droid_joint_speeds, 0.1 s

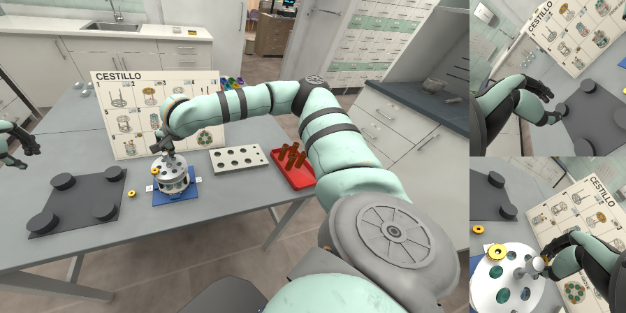R joints 92 63 -79 113 80 -77 93, 541 -138 115, 0 1 -100, 99 15 1, 15, tips 11 26 104, 20 54 105, 6 52 105. L joints 120 63 -104 98 103 -54 60, 588 135 202, 0 0 -100, -94 34 0, 28, tips 13 -19 105, 20 -59 106, 5 -60 106. Torso joints 220. Base. Camera 142 -53 495, 52 -47 -71, -60 -79 9

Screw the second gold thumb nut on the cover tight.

[-0.11, 0.10, 0.10, -0.02, 0.01, 0.34, -0.66, 0.99, -0.020, -0.040, 0.010, 0.000, 0.020, 0.010, 0.000, 0.010, 0.010, 0.00, -0.01, 0.00, 0.00, 0.00, 0.00, 0.01, 0.66, 0.000, 0.000, 0.000, 0.000, 0.000, 0.000, 0.000, 0.000, 0.000, 0.000, 0.000, 0.000, 0.00]
